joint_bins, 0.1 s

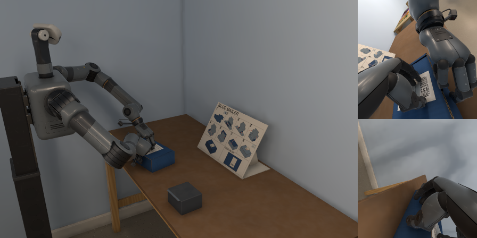R joints 30 53 -66 113 87 -27 -86, 437 -4 845, 42 38 -82, -42 89 19, 41, tips 20 18 124, 26 76 125, 6 76 125, -13 40 67. L joints 73 51 -100 92 -85 19 160, 502 13 892, 7 0 -100, -39 92 -2, 36, tips 16 -20 124, 26 -73 125, 6 -73 125, -13 -40 67. Torso joints 742. Base. Camera -121 -1600 1759, 42 82 -38, 89 -46 -2

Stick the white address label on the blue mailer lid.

130 126 129 124 131 126 126 121 127 128 128 128 128 128 128 128 128 128 128 128 130 127 126 129 123 127 135 59 128 128 128 128 128 128 128 128 128 128 128 128 128 128 128 128
